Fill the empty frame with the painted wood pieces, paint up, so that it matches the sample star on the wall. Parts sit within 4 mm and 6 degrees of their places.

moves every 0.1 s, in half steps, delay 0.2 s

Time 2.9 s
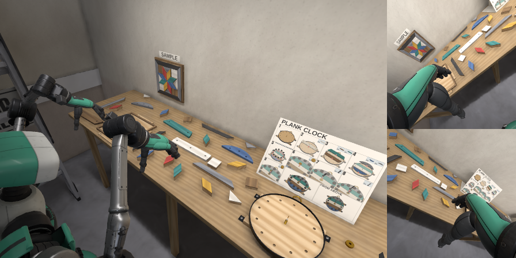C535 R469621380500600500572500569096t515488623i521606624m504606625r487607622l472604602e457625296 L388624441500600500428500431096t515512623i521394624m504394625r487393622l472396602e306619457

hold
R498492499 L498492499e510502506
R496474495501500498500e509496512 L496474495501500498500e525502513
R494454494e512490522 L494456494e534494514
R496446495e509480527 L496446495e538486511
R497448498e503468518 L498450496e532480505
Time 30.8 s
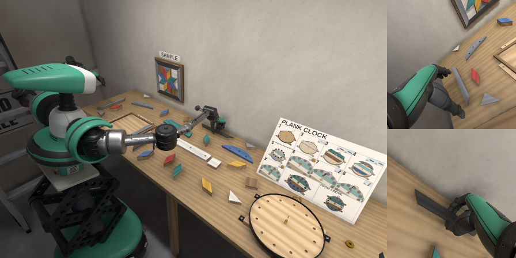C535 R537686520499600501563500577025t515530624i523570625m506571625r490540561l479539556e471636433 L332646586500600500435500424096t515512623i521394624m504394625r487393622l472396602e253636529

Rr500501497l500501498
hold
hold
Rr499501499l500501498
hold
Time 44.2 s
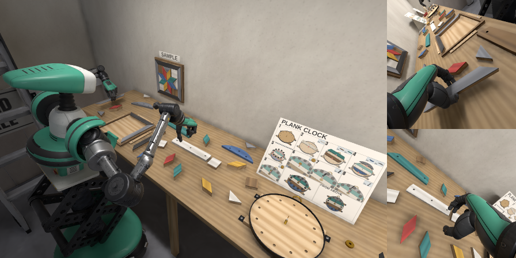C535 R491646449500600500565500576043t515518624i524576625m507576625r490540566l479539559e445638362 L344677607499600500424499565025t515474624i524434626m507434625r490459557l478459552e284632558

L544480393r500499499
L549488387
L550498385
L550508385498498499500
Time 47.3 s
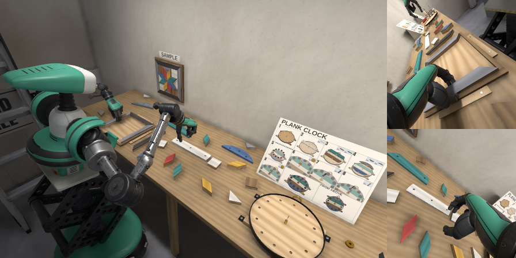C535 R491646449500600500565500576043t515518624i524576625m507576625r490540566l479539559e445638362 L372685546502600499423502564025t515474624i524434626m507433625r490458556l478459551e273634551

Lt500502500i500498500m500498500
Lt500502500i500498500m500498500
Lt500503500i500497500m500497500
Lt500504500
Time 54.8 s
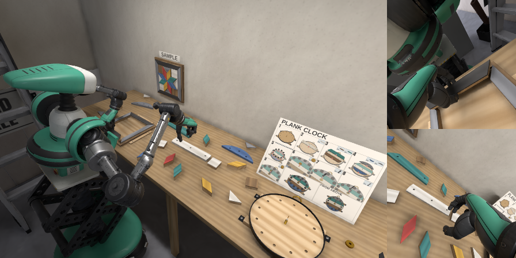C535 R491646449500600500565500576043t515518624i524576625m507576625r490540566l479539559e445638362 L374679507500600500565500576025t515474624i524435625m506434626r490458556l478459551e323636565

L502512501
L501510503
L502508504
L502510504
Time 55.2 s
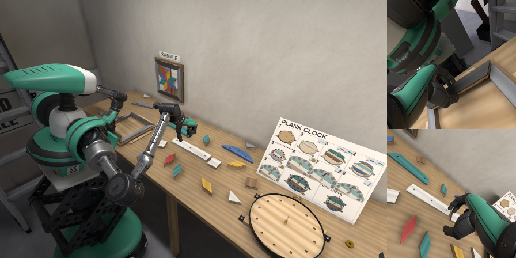C535 R491646449500600500565500576043t515518624i524576625m507576625r490540566l479539559e445638362 L375682507500600500565500576025t515474624i524435625m506434626r490458556l478459551e323637565

L502512501
L498508499
L498504496
hold
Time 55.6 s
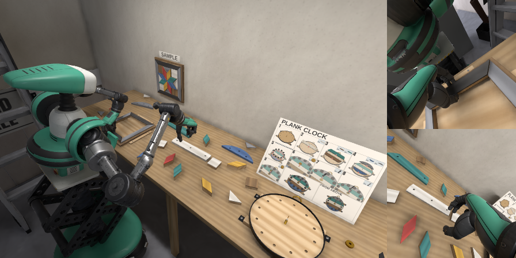C535 R491646449500600500565500576043t515518624i524576625m507576625r490540566l479539559e445638362 L375684508500600500565500576025t515474624i524435625m506434626r490458556l478459551e323638565

hold
hold
L498502499t500493499i500503500m500503499
Lt499500500i500501500m500501500
Lt500501500i500499500m500499500
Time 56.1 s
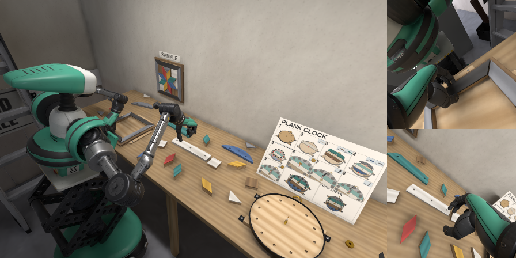C535 R491646449500600500565500576043t515518624i524576625m507576625r490540566l479539559e445638362 L375685508500600500565500576025t515474625i524435625m506434626r490458556l478459551e323639565

Lt500501500i500498500m500498500
Lt500501500i500497500m500497500
Lt500502500i500496500m500496500
Lt500504500i500493500m500494500r500500503l500500502
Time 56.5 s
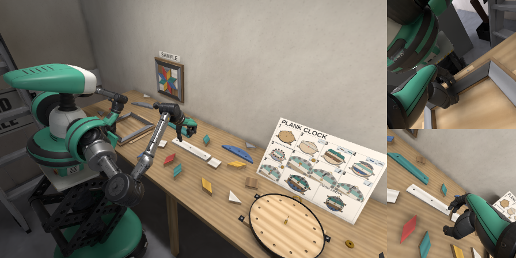C535 R491646449500600500565500576043t515518624i524576625m507576625r490540566l479539559e445638362 L375685508500600500565500576029t514477625i524434626m506433626r490458556l478459551e323639565

Lt501502500i500494500r500501504l500501503
Li500495500m500498500r500503504l501502506
R503502499t500498500i500502500m500502500 L500498500i500499500r500501505
R512510500 L500490500t500499500i500501500r500500504l500500503
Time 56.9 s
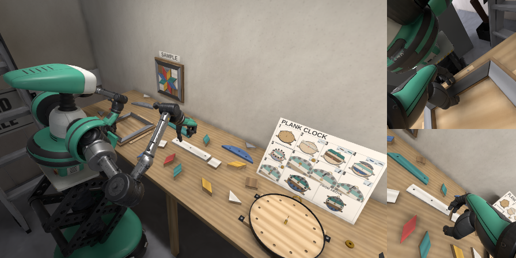C535 R491646449500600500565500576043t515518624i524576625m507576625r490540566l479539559e445638362 L375685508500600500565500576038t515480625i524427626m506428625r490459559l478459553e323639565

R526522500t500496500i500504500m500504500 L500476500i500502500r500499503l500500502
R548538499500498500500t501495500i500505500m500505500 L500460500r500500502l500500502e499478502
R564556499500496500500i500503500m500503500 L497450505500494500500r500500502e493472500
R580568500500496500500t500493500i500506500m500506500 L491446518499484502500e470474503
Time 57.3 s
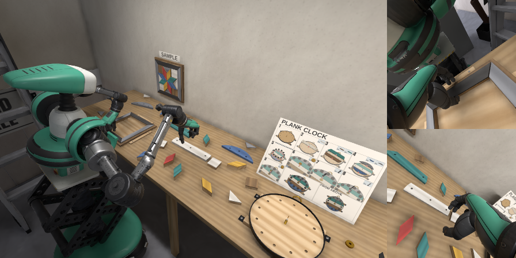C535 R495649449500600500565500576049t515515624i524579625m507579625r490540566l479539559e445638362 L375682508500600500565500576037t515479625i524427626m506428625r490460564l478460558e323638565

R587574500500496500500t500497500i500503500m500503500 L482448533499468502500
R590578499500496500500t500495500i500505500m500505500 L472456553500452500500
R587574500501496498500 L464466567500438500500
R577566500t500497500 L458472575500428500500
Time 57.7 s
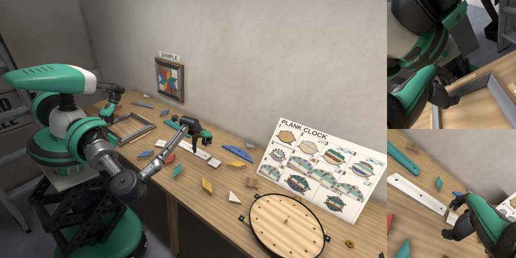C535 R512664449499600499563501578061t515509625i524585625m507585625r490540566l479539559e448637364 L372671512500600500551500586036t515479625i524428626m506428625r490460566l478460559e317633565

R564554499499498497500 L456472579500424500500
R545538499499498497500 L457472582500424500500
R526522500 L457472582500424500500
R512508500 L457474582500424500500
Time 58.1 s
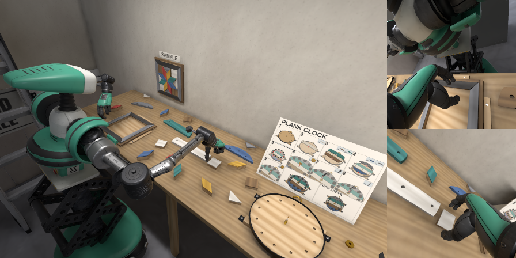C535 R527676449499600499561501579067t515506625i524587625m507587625r490540566l479539559e453635370 L364665528500600500502500600036t515479625i524428626m506428625r490460566l478460559e291632561

L455474580500424500500
L455474580501424503500
L457474582501424503500
L457474582500424500500
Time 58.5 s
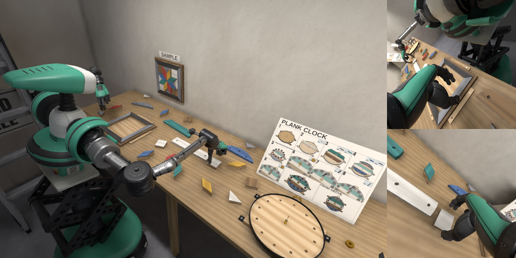C535 R529678449500600500561500579067t515506625i524587625m507587625r490540566l479539559e455635372 L354659545501600500449501586036t515479625i524428626m506428625r490460566l478460559e270632549

L457472582501424498500
L455472580502422501500e464508459
L457472582502422501500
L458474580500424500500
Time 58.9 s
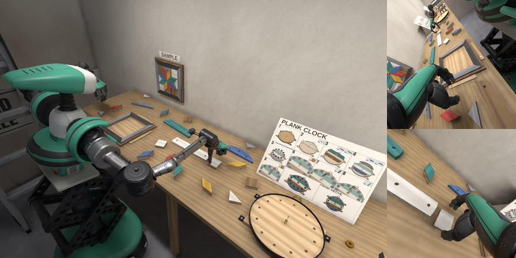C535 R529678449500600500561500579067t515506625i524587625m507587625r490540566l479539559e455635372 L345654562500600500411500546036t515479625i524428626m506428625r490460566l478460559e259632538

L459476578500428500500
L463476571502434501500
L469480558502444501500
L478486540502460501500
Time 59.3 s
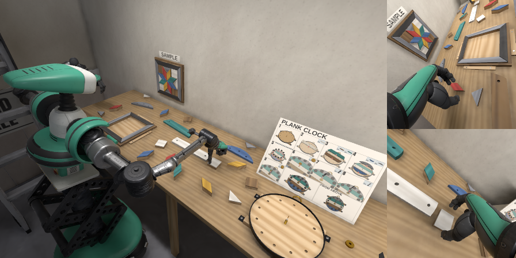C535 R529678449500600500561500579067t515506625i524587625m507587625r490540566l479539559e455635372 L336649579501600499400500493036t515479625i524428626m506428625r490460566l478460559e254633532

L488492523502476501500
L496496510
L501500503500498500500
hold
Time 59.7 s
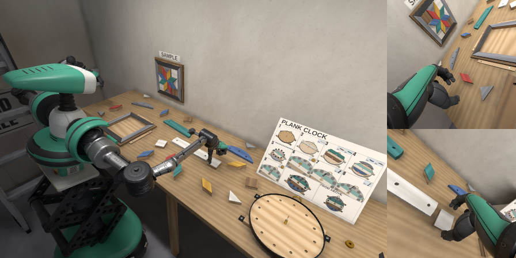C535 R529678449500600500561500579067t515506625i524587625m507587625r490540566l479539559e455635372 L332646586500600500405500467036t515479625i524428626m506428625r490460566l478460559e253633530

hold
R501504498
R501510498
R501518498
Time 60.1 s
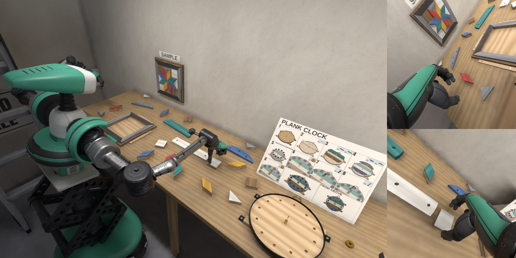C535 R529678449500600500561500579067t515506625i524587625m507587625r490540566l479539559e455635372 L332646586500600500406500467036t515479625i524428626m506428625r490460566l478460559e253632530

R501524498
R501528498503500499500
R501526498t500503500i500497500m500497500
R501520498t500505500i500495500m500495500
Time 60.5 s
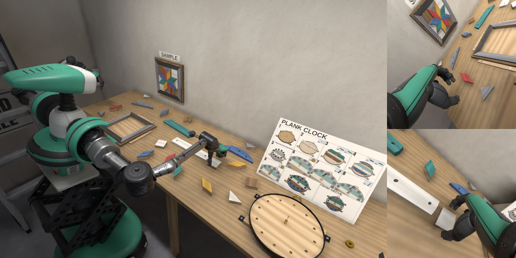C535 R530682449500600500561500579067t515506625i524587625m507587625r490540566l479539559e455635372 L332646586500600500405500467036t515479625i524428626m506428625r490460566l478460559e253632530

R501514498i500495500m500495500
R500506500t500504500i500495500m500495500
Rt500504500i500495500m500495500
Rt500504500i500495500m500495500
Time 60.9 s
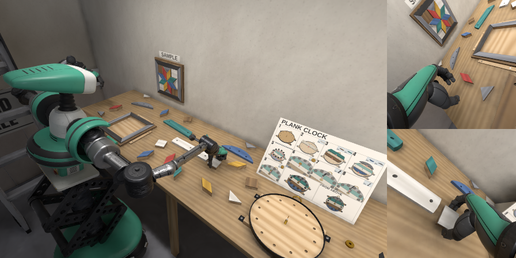C535 R530686449500600501561499579057t515510625i524582625m507582625r490540566l479539559e455635371 L332646586500600500405500467036t515479625i524428626m506428625r490460566l478460559e253632530

Rt500499500i500499500m500498500
Rt500504500i499499500r500500499
Rt500509499i499497499m500497499r500500497l500500498
Rt501513499i499495500m500496499
Rm499495499r500500497l501500497
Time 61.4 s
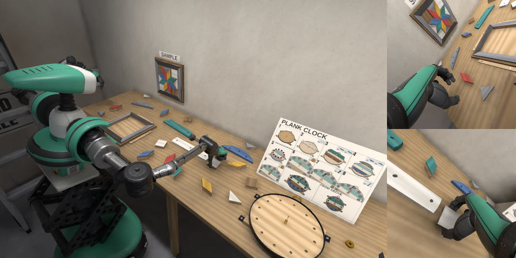C535 R530686449500600501561499579053t515511625i524579626m507579625r490540566l479539559e455635371 L332646586500600500405500467036t515479625i524428626m506428625r490460566l478460559e253632530

Rt501512499i500493500m499493499r500500497
Rr500500497l501500498
R500498500t500512499i500493499r500500497l500500498
R500490500
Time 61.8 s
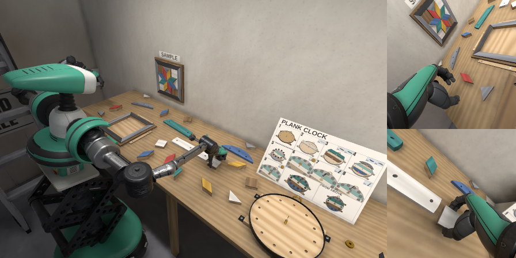C535 R530686449500600501561499579051t515513625i524579626m506579625r490540562l479540556e455635371 L332646586500600500405500467036t515479625i524428626m506428625r490460566l478460559e253632530

R500480500r500501497l500500498
R496464502500498500500
R489454507500496500500
R470452522500490500500r499501498l500501499
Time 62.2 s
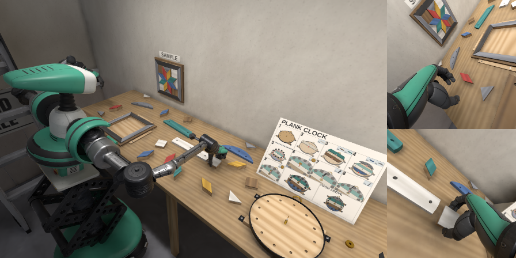C535 R530684449500600501561499579051t515513625i524578626m506578625r491540558l479540553e455635371 L332646586500600500405500467036t515479625i524428626m506428625r490460566l478460559e253632530

R449460537499482502500
R425470557499472502500
R406482569500464500500r500502499l500501499
R397488575500462500500
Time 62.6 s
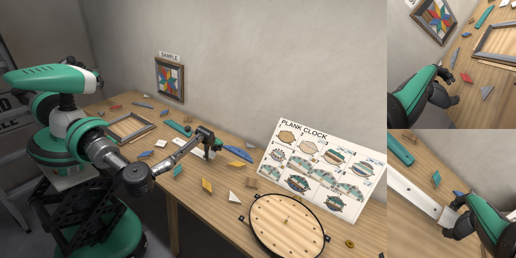C535 R522675454500600501553500585051t515513625i524578626m506578625r490541557l478541552e454635371 L332646586500600500405500467036t515479625i524428626m506428625r490460566l478460559e253632530

R395490576499460502500
R394492578499460502500
R393492580501460503500
R394490578502460501500
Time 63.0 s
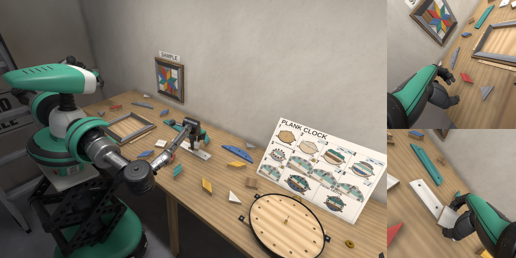C535 R501672470500600500528500596051t515513625i524578626m506578625r490543556l478542551e455634372 L332646586500600500405500467036t515479625i524428626m506428625r490460566l478460559e253632530

R394492578502460501500
R394494578502460501500e532486550
R395498576501460503500e534480559 Le503504502
R395502576500460500500
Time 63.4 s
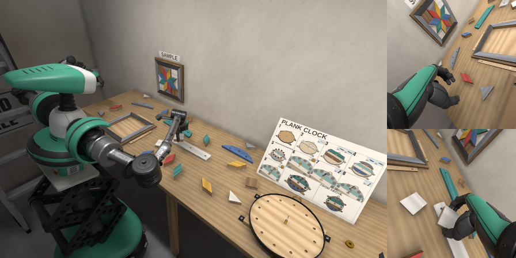C535 R478671486500600500499500600051t515513625i524578626m506578625r490543556l478542551e461633379 L332646586500600500405500467036t515479625i524428626m506428625r490460566l478460559e253632530

R395510576500462500500
R394512578502462501500
R395514576502460501500e526484596
R395514576502460501500e521484604
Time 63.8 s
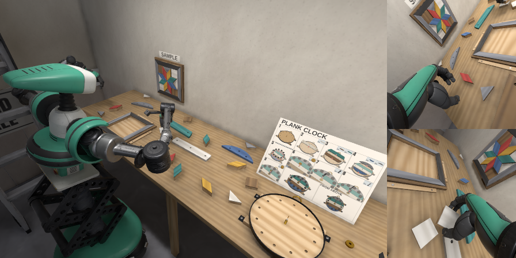C535 R456672502500600499471501596051t515513625i524578626m506578625r490543556l478542551e468629393 L332646586500600500405500467036t515479625i524428626m506428625r490460566l478460559e253633530

R396514577502462501500e513488613
R396516577500462500500e505496618
R396512577502462501500e495498619
R402512571502464501500e486504614
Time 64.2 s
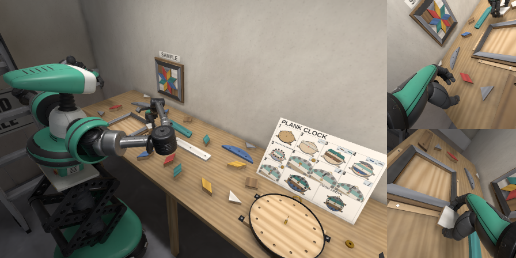C535 R434675517500600499445501584051t515513625i524578626m506578625r490543556l478542551e472627415 L332646586500600500405500467036t515479625i524428626m506428625r490460566l478460559e253633530

R415512563502468501500e480506601
R438508547502478501500
R461504530502486501500
R483502513
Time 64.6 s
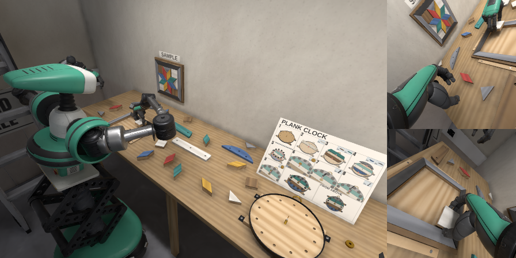C535 R414678531500600499426501567051t515513625i524578626m506578625r490543556l478542551e470627439 L332646586500600500405500467036t515479625i524428626m506428625r490460566l478460559e253633530

hold
hold
R500498500
hold
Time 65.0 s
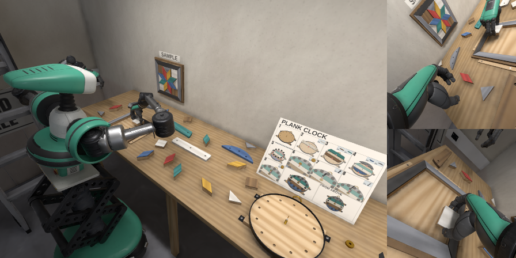C535 R411678534500600499423500564051t515513625i524578626m506578625r490543556l478542551e468628445 L332646586500600500405500467036t515479625i524428626m506428625r490460566l478460559e253633531

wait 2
R504500498
R507502497503500499500
R506504499
R503506499
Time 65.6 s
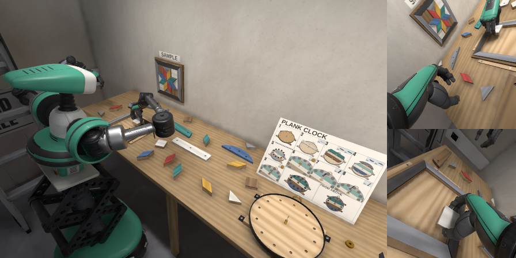C535 R411678534500600500423500564051t515513625i524578626m506578625r490543556l478542551e468628445 L332646586500600500405500467036t515479625i524428626m506428625r490460566l478460559e253633530

R500512500
R500518500
R500520500
R502518501
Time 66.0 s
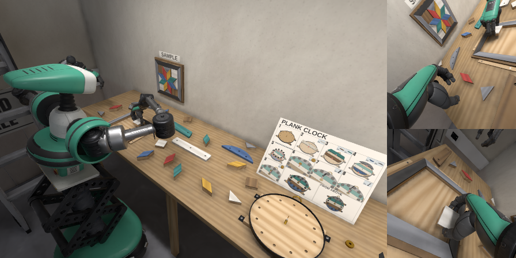C535 R411680534500600501423499564051t515513625i524578626m506578625r490543556l478542551e468629444 L332646586500600500405500467036t515479625i524428626m506428625r490460566l478460559e253633530

R503514502
R503510502
hold
hold
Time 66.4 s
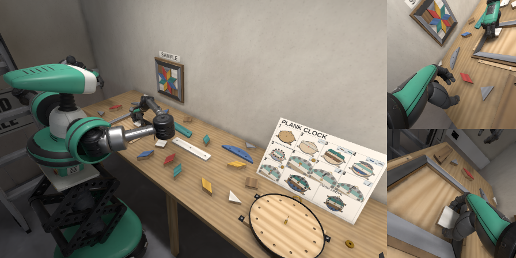C535 R412684534500600501423499564051t515513625i524578626m506578625r490543556l478542551e468631444 L332646586500600500405500467036t515479625i524428626m506428625r490460566l478460559e253633530

hold
R500502500t500506500i500497500m500497500
Rt499500500i500499500m500499500
Rt500499500i500501500m500501500
R498500499t500499500i500502500m500502500
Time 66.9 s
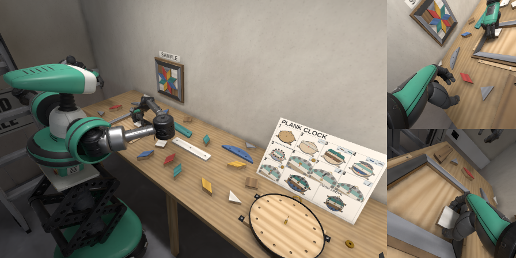C535 R412685534500600501423499564052t515512625i524578626m506579626r490543556l478542551e468631445 L332646586500600500405500467036t515479625i524428626m506428625r490460566l478460559e253633530

Rt500499500i500503500m500503500
Rt500498500i500503500m500503500
Rt500497500i500505500m500505500r500499504l500499501
R499496502496500495500t501499500m500503500l501498505
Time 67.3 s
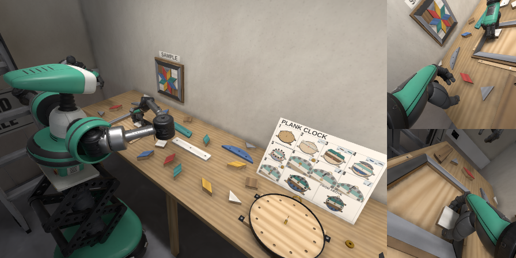C535 R412685534500600501423499564056t514510625i524581626m506581626r490543556l478542551e468631445 L332646586500600500405500467036t515479625i524428626m506428625r490460566l478460559e253633530

R496490502486500484500r500498507l500499504
R495486504480500476500l500499503e475456548
R495486504477500472500r500500503l500500502e469450551
R500488500481500477500r500500502
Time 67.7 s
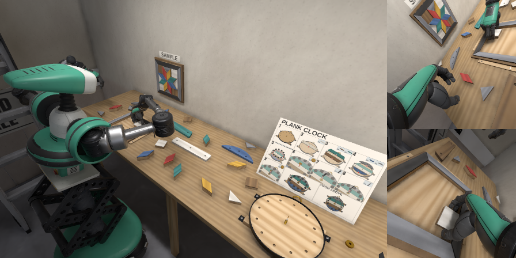C535 R412684534507600495424509564062t515508625i524585626m506585626r490541562l478540555e467629447 L332646586500600500405500467036t515479625i524428626m506428625r490460566l478460559e253633530

R510492492r500500502l501500502
R519500484
R523500481500500500500l500500502
R520500482r500499501
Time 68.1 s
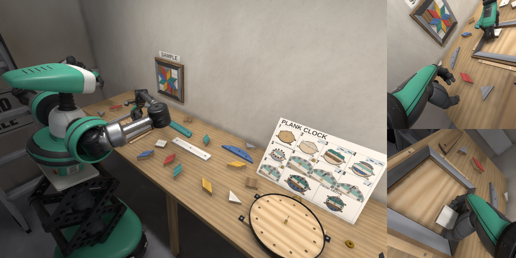C535 R413682533520597484426525562062t515509625i524585626m506585626r490541565l479540558e462622454 L332646586500600500405500467036t515479625i524428626m506428625r490460566l478460559e253633530

R516498486l500500501
hold
R500498500
R495492504i500499500 L500498500
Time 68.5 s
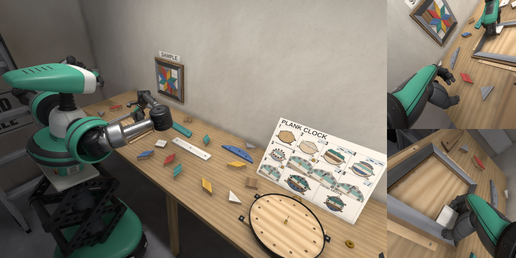C535 R417682530520597485426525562062t515509625i524586626m506585626r490540566l478539559e465622450 L332646586500600500405500467036t515479625i524428626m506428625r490460566l478460559e253633530

R495478504
R496472502
hold
hold
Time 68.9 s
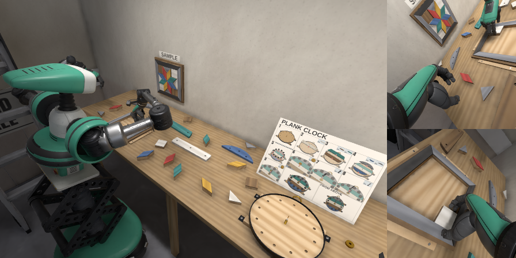C535 R416679531520597484426525562062t515509625i524585626m506585626r490540566l478539559e465622450 L332646586500600500405500467036t515479625i524428626m506428625r490460566l478460559e253633530

hold
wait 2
R515496502500506500500
R535492508501514503500t500499500i500501500m500501500
R565488516504524505500e510496476
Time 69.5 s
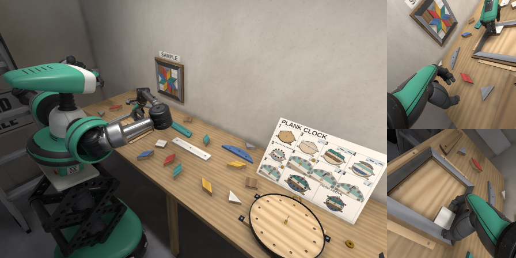C535 R416678531520597484426525562062t515509625i524585626m506585626r490540566l478539559e464621451 L332646586500600500405500467036t515479625i524428626m506428625r490460566l478460559e253633530

R590484522507534507500t500498500i500502500m500502500e513494468
R610480528510544506500
R620480529510550506500t500498500i500502500m500502500
R627486531510552506500
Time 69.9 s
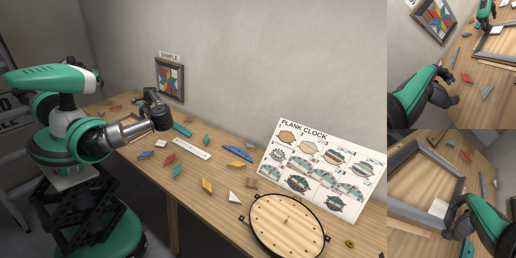C535 R428676534514598484436521574063t515508625i524586626m506586626r490540566l478539559e466621446 L332646586500600500405500467036t515479625i524428626m506428625r490460566l478460559e253633530

R627492531511550505500
R627500531512550503500e504504486
R627508531513550501500e501504494
R624514531514550499500e500506504
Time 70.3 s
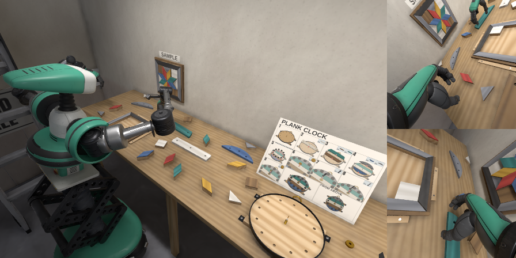C535 R454673541504599488466513593067t515506625i524588626m506588626r490540566l478539559e468623441 L332646586500600500405500467036t515479625i524428626m506428625r490460566l478460559e253633530

R616518533513546498500
R599518537510536499500
R579516536507524497500
R551512531504514498500
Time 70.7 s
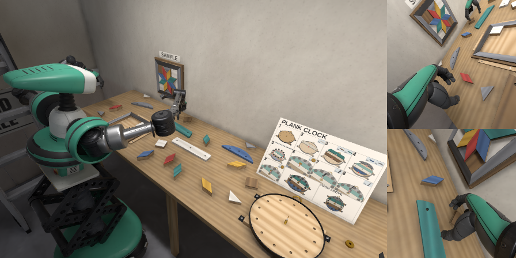C535 R479675548499600496500504600067t515506625i524588626m506588626r490540566l478539559e468624442 L332646586500600500405500467036t515479625i524428626m506428625r490460566l478460559e253633530

R528508524
R508504514
hold
hold
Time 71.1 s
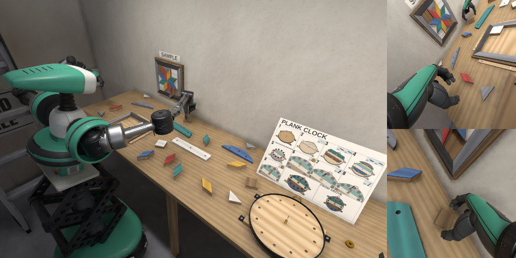C535 R491678554499600499513501599067t515506625i524588626m506588626r490540566l478539559e466628450 L332646586500600500405500467036t515479625i524428626m506428625r490460566l478460559e253633530

R500500500
hold
hold
hold
R498502499
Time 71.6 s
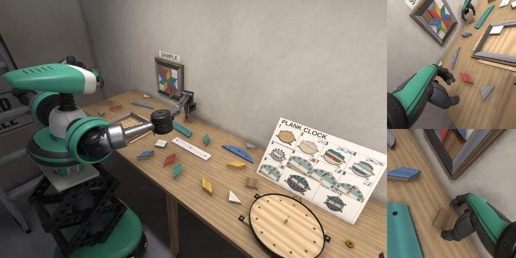C535 R492679555500600500513500599067t515506625i524588626m506588626r490540566l478539559e465628451 L332646586500600500405500467036t515479625i524428626m506428625r490460566l478460559e253633530

R500508500
R501518498
R501524498501500498500
R501528498
R500526500t500501500i500499500m500497500
